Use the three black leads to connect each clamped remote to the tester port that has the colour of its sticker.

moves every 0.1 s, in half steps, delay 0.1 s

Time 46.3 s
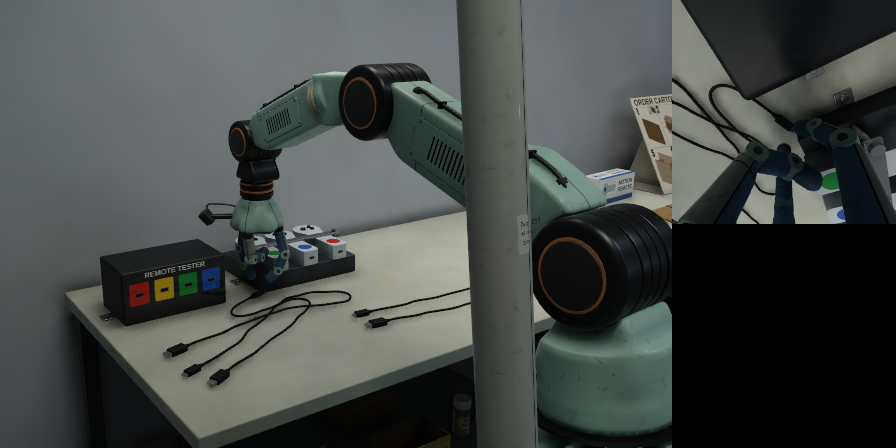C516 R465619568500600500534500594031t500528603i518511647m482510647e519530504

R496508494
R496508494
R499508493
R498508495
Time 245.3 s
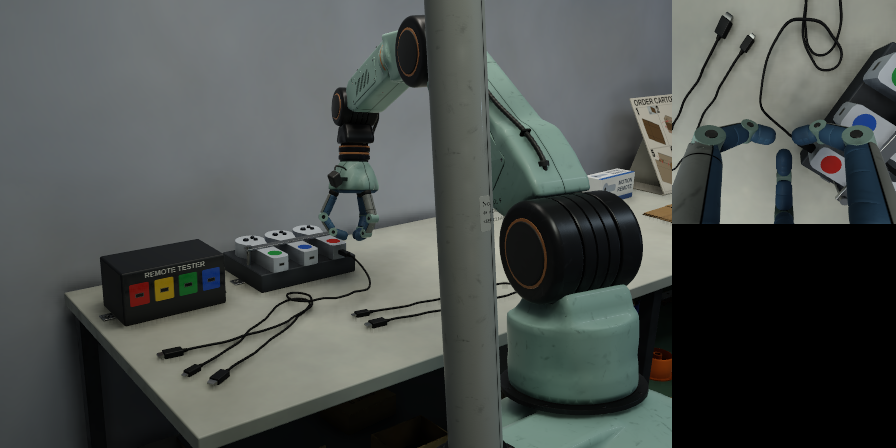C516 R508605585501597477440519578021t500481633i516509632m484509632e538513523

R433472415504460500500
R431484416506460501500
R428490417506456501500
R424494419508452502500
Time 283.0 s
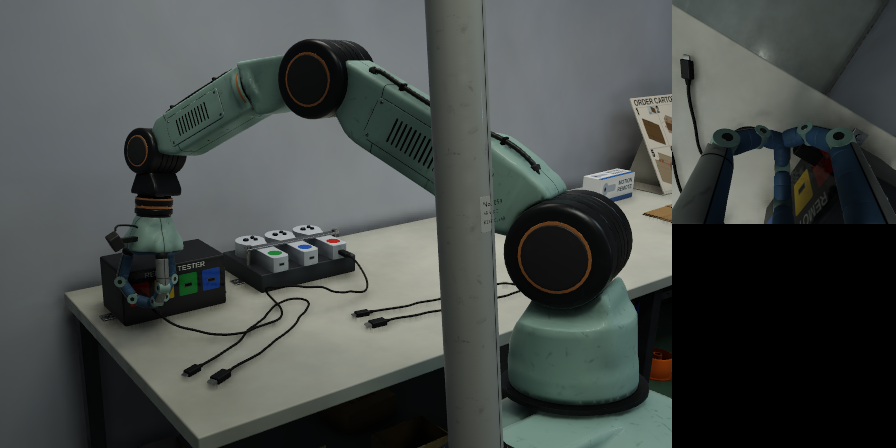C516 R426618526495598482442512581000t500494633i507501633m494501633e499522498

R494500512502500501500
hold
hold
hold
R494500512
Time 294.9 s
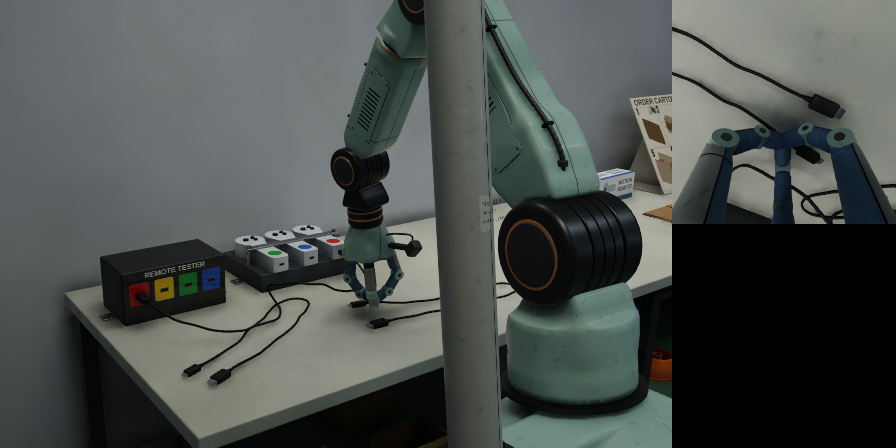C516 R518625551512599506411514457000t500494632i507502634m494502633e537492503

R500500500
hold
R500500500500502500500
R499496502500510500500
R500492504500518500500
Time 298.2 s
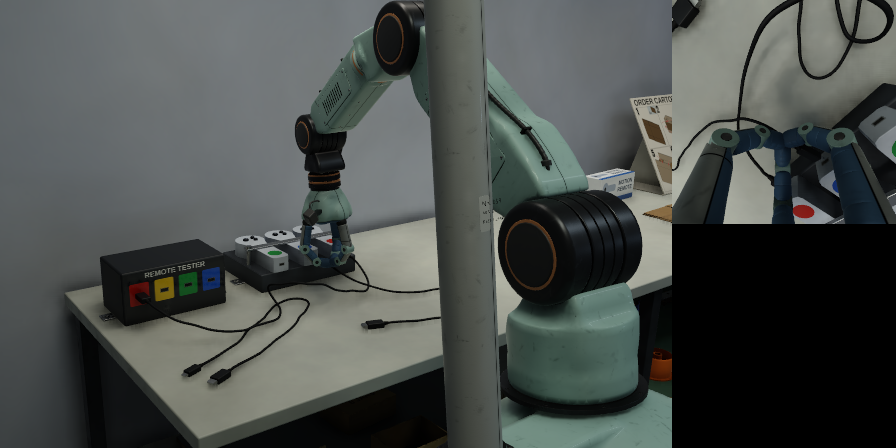C516 R499618578509599494432511573000t500494632i507502634m494502633e530510517

R499500502
hold
R498498504
R498498504
R496500503
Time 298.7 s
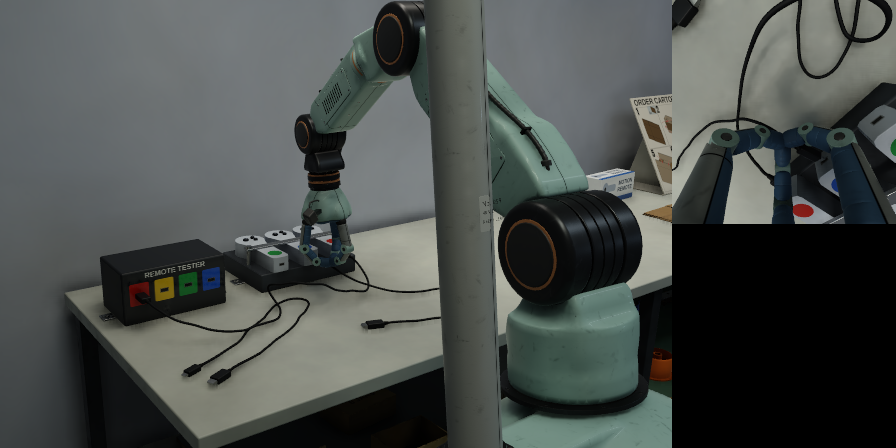C516 R498617578509599494432510573000t500494632i507502634m494502633e530510518

R496502503
hold
R498500504
hold
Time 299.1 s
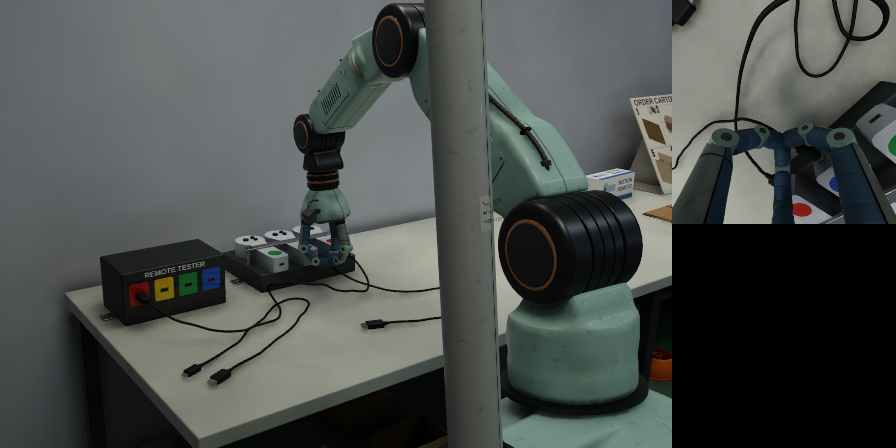C516 R498618579509599494432511573000t500494632i507502634m494502633e530511518

hold
R496498500505504494500
R494498499512508490500
R492500498513512487500
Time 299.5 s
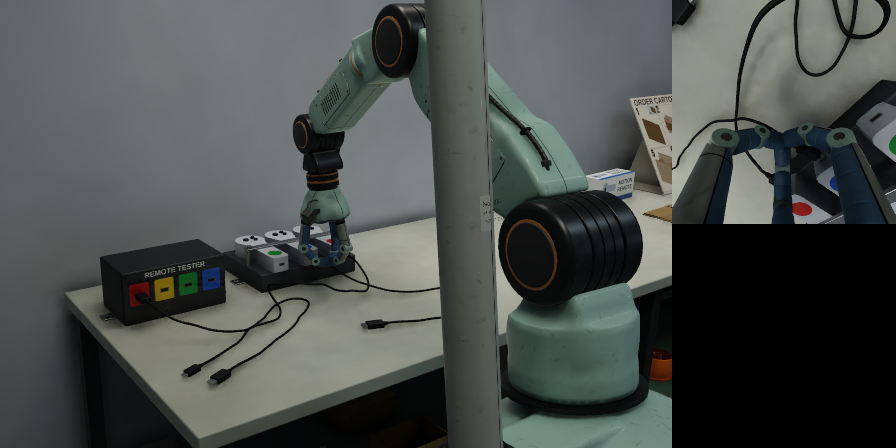C516 R498618579511599495433511574000t500494632i507502634m494502633e529511518

R490500497513514487500
R489500499510516489500
R489500499506516492500
R492500503504510496500
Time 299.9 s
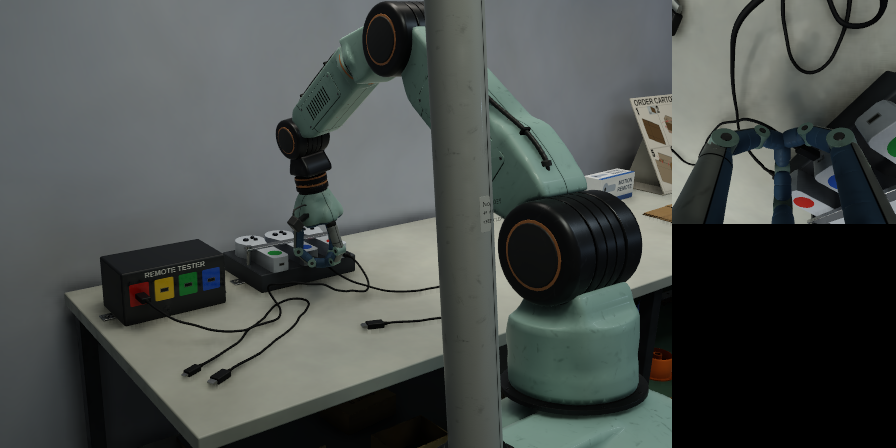C516 R497617578519598502442510581000t500494632i507502634m494501633e526510515

R494500504
R494500504500502500500
hold
hold
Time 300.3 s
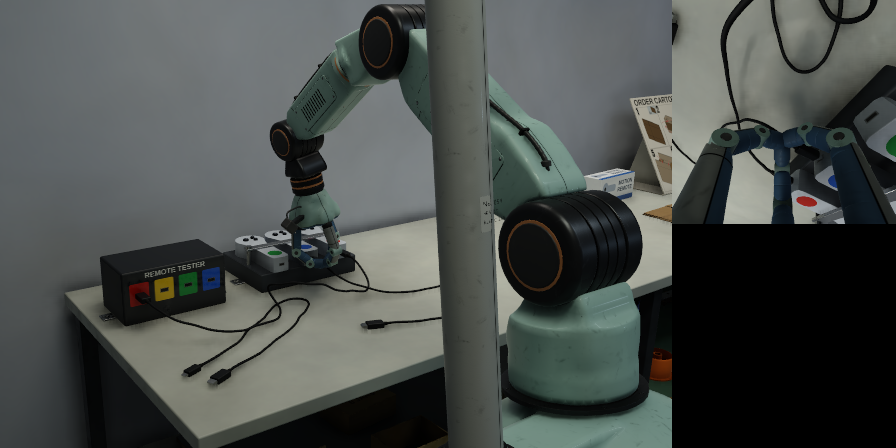C516 R496618578521598503446510584000t500494633i507501634m494501633e525511515

hold
R495498506
R494498508
R493498510
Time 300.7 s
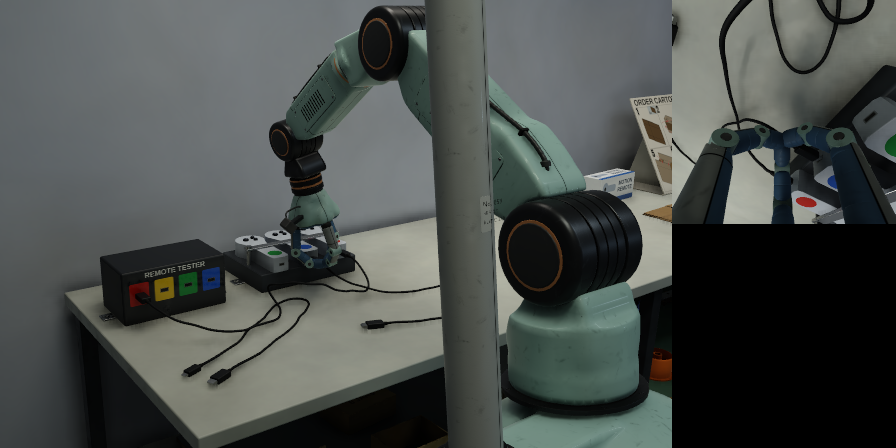C516 R496618578522598502446510584000t500494633i507501634m494501633e525512516

R493498510
R491498509
R491498509
hold
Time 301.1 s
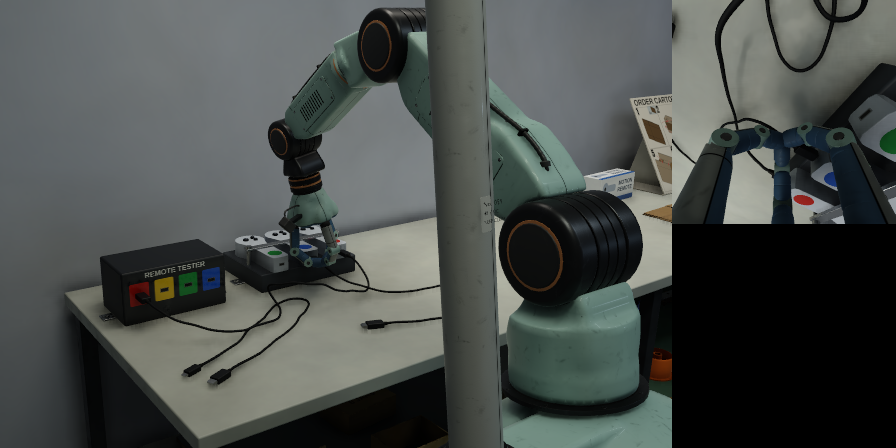C516 R495617579521598502446510584000t500494633i507501634m494501633e525512516

hold
hold
R494498508
hold
hold
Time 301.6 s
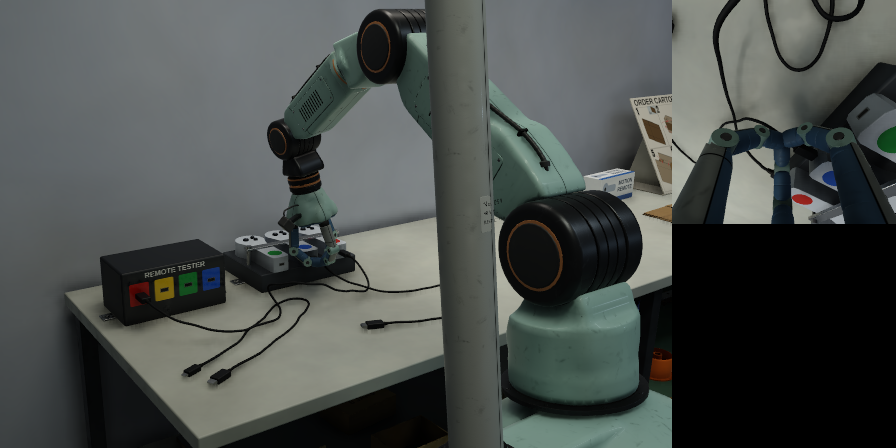C516 R495617579522598502446510584000t500493633i507501634m494501633e524513516

hold
R496500504t500521480i471486466m528487467
R500500500t500509490i484493482m516494483
R501498498t500494498i502504496m498504496
R501498498t500489500i509508499m491508499
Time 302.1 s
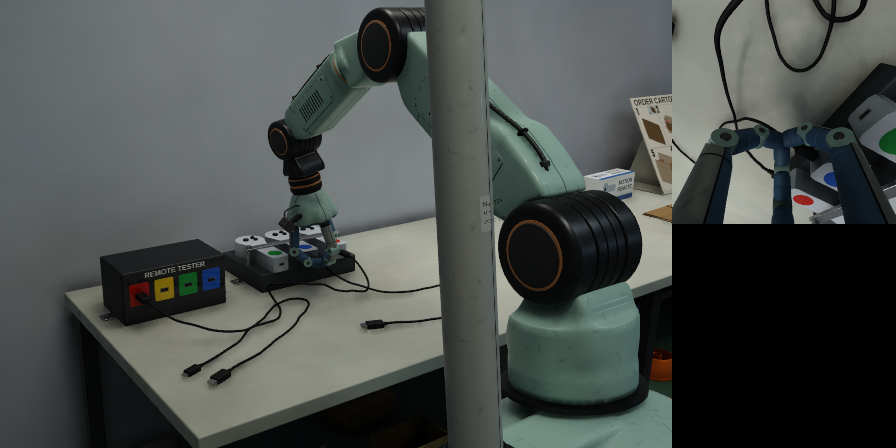C516 R495617579521598502446510584000t500493632i507501633m493501633e525512516

Rt500487502i510509500m489510501
R501498498t500492502i508506502m492506502
R501498498t500498501i503502501
R501498498
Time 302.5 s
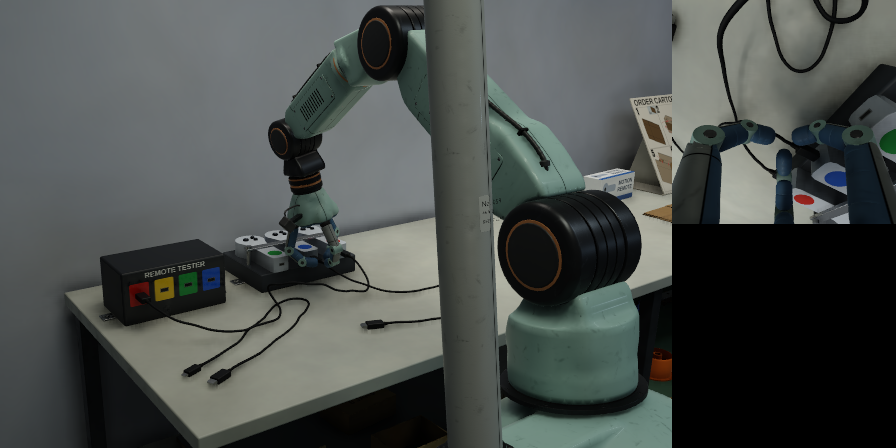C516 R495617578521598503446509584022t500481633i516509632m484510632e525511516

Rt500501500
R500498500m500499500
hold
hold
R503482499
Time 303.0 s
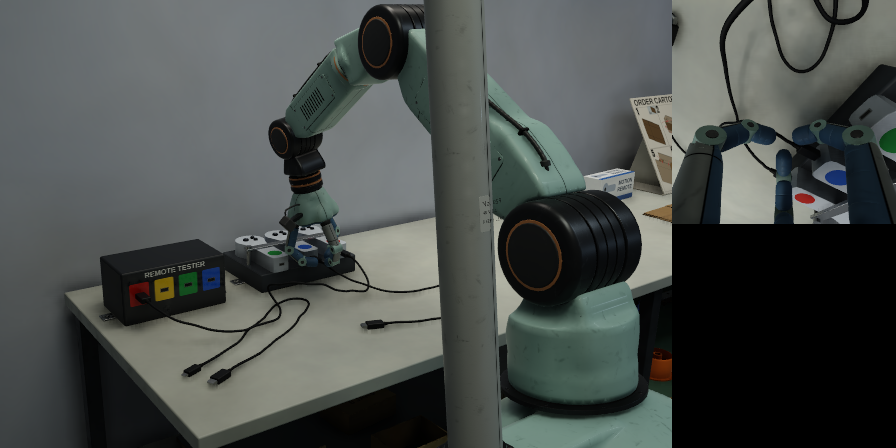C516 R495617578521598503446509584021t500482633i516509633m483509632e525511515

R504460493
R501442476500492500500
R493434456500482500500
R481444436499468502500
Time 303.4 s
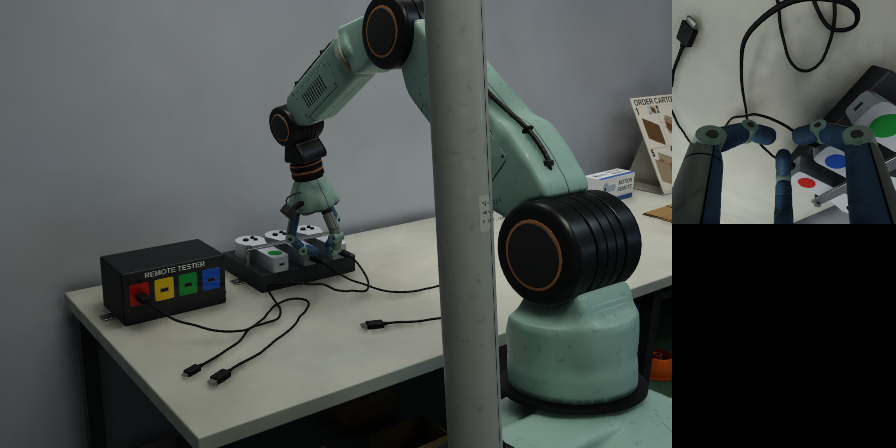C516 R496609576521598503444509582021t500482633i516509633m484509632e527506512

R469464419497454501500
R462478416495448502500
R457484416493444501500
R458492423491446500500
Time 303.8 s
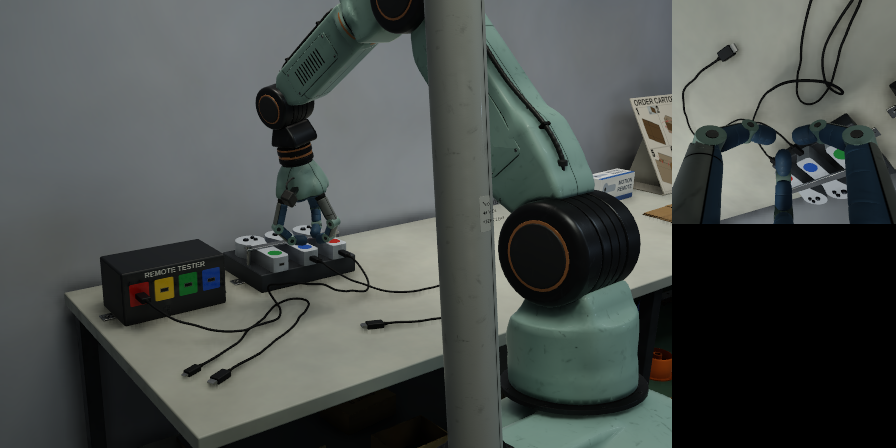C516 R489600560518598508421509561021t500482633i516509633m484509632e529494499

R461496431490446502500
R463498441490446502500
R464502446491446500500
R466504452494448499500
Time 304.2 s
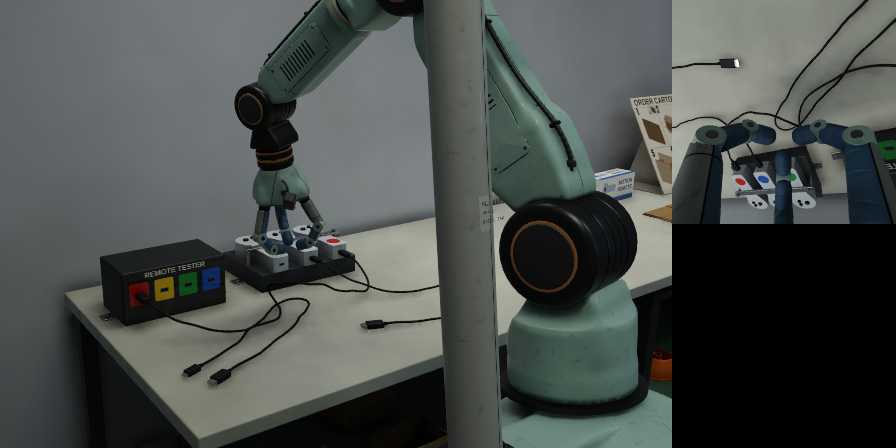C516 R481599544514599509403512523021t500482633i516509633m484509632e528490491

R468506452494448499500
R467506454492448498500
R465510453493446496500
R464514455495446497500
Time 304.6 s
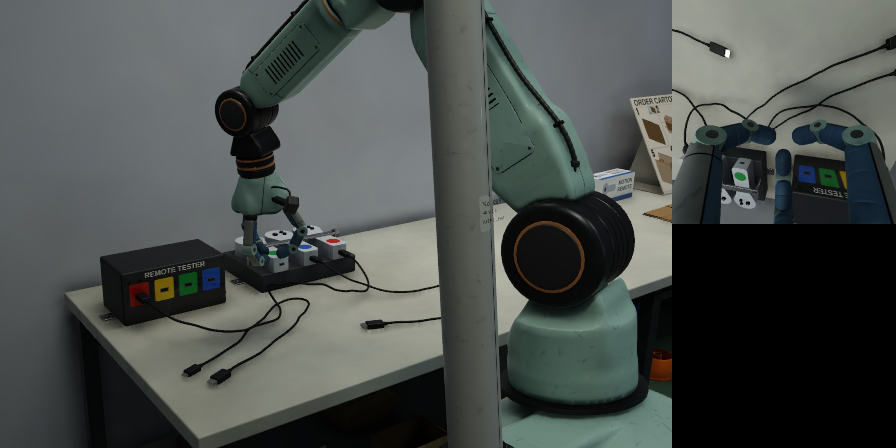C516 R473600534511599509402513482021t500482633i516509633m484509632e526489487

R462518452495446497500
R458524445495446497500
R455534439496448496500
R452546431497454496500
